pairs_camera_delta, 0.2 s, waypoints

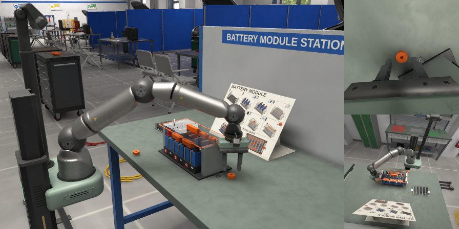R 237 211 1234, 2 95 31, -100 3 -2, 47. Base. Camera 634, -2 -95 -31

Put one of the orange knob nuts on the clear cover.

position x=+0 y=+12 z=+4 | base forward=+0 left=+0 turn_left=+0.0
